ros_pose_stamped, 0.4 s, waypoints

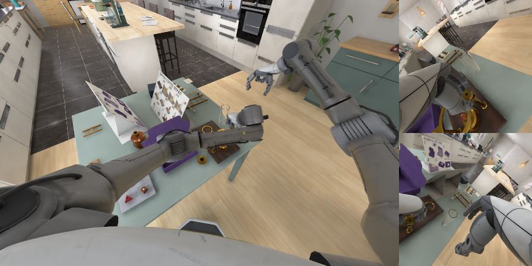R 784 -201 335, 0 0 -100, 55 84 0, 74, tips 11 6 134, 25 96 136, 7 96 135, -11 43 72. L 656 -112 157, -1 -1 -100, -89 -46 1, 27, tips 15 -29 134, 26 -73 135, 6 -71 135, -11 -44 71. Base. Camera 133 7 736, 62 9 -78, 14 -99 0
right_pose: {position: {x: 0.7835, y: -0.2008, z: 0.3347}, orientation: {x: 0.286, y: 0.958, z: 0.002, w: 0.001}}
right_gripper: {position: 0.0736}
right_thumb: {thumb_x: 0.0113, thumb_y: 0.0060, thumb_z: 0.1341}
right_index: {index_x: 0.0254, index_y: 0.0958, index_z: 0.1356}
right_middle: {middle_x: 0.0066, middle_y: 0.0958, middle_z: 0.1351}
right_ring: {ring_x: -0.0107, ring_y: 0.0433, ring_z: 0.0716}
left_pose: {position: {x: 0.6559, y: -0.1121, z: 0.1572}, orientation: {x: 0.854, y: -0.520, z: 0.001, w: 0.007}}
left_gripper: {position: 0.0265}
left_thumb: {thumb_x: 0.0150, thumb_y: -0.0292, thumb_z: 0.1341}
left_index: {index_x: 0.0258, index_y: -0.0725, index_z: 0.1351}
left_middle: {middle_x: 0.0065, middle_y: -0.0713, middle_z: 0.1354}
left_ring: {ring_x: -0.0107, ring_y: -0.0437, ring_z: 0.0712}
base: {forward: 0.0000, left: 0.0000, turn_left: 0.000}

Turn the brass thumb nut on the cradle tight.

right_pose: {position: {x: 0.7836, y: -0.1991, z: 0.3350}, orientation: {x: 0.286, y: 0.958, z: 0.001, w: 0.001}}
right_index: {index_x: 0.0253, index_y: 0.0959, index_z: 0.1356}
right_middle: {middle_x: 0.0066, middle_y: 0.0963, middle_z: 0.1351}
right_ring: {ring_x: -0.0107, ring_y: 0.0433, ring_z: 0.0719}
left_pose: {position: {x: 0.6559, y: -0.1110, z: 0.1570}, orientation: {x: 0.860, y: -0.510, z: -0.002, w: -0.001}}
left_gripper: {position: 0.0215}
left_thumb: {thumb_x: 0.0149, thumb_y: -0.0272, thumb_z: 0.1341}
left_index: {index_x: 0.0258, index_y: -0.0658, index_z: 0.1351}
left_middle: {middle_x: 0.0065, middle_y: -0.0630, middle_z: 0.1355}
left_ring: {ring_x: -0.0107, ring_y: -0.0437, ring_z: 0.0713}
base: {forward: 0.0000, left: -0.0001, turn_left: 0.000}
